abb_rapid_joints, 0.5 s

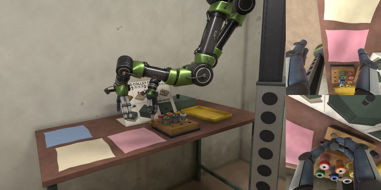R joints -30 25 57 38 -65 108, 537 120 92, 0 0 -100, 2 -100 0, 14, tips 0 -16 144, 12 16 146, -12 16 146. L joints 43 11 95 38 -93 111, 467 492 193, 0 0 -100, 85 -53 0, 126, tips 0 75 145, 12 -74 147, -12 -74 147. Torso joints 832. Base. Camera -179 1237 474, 56 -80 -20, -82 -57 -4
T_ROB_R: MoveAbsJ [-30.4,25.4,56.6,38.3,-65.2,107.6], vmax, fine, tool0;
T_ROB_R: g_MoveTo 14.5;
T_ROB_R: Set_thumb [0.0,-15.8,144.1];
T_ROB_R: Set_index [11.5,15.8,145.9];
T_ROB_R: Set_middle [-11.5,15.7,145.7];
T_ROB_L: MoveAbsJ [43.4,10.6,94.9,38.4,-92.7,111.0], vmax, fine, tool0;
T_ROB_L: g_MoveTo 126.1;
T_ROB_L: Set_thumb [0.0,75.2,145.4];
T_ROB_L: Set_index [11.5,-74.1,146.5];
T_ROB_L: Set_middle [-11.5,-74.1,146.5];
Set_torso [832.3];
Set_base [0.0,0.0,0.0];

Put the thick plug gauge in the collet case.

T_ROB_R: MoveAbsJ [-32.1,18.5,79.4,34.9,-77.5,118.1], vmax, fine, tool0;
T_ROB_R: g_MoveTo 0.0;
T_ROB_R: Set_thumb [0.0,-6.3,140.5];
T_ROB_R: Set_index [11.5,7.0,143.0];
T_ROB_R: Set_middle [-11.5,8.0,142.9];
T_ROB_L: MoveAbsJ [43.4,10.6,95.0,38.4,-92.7,111.0], vmax, fine, tool0;
Set_base [0.0,-0.1,0.0];
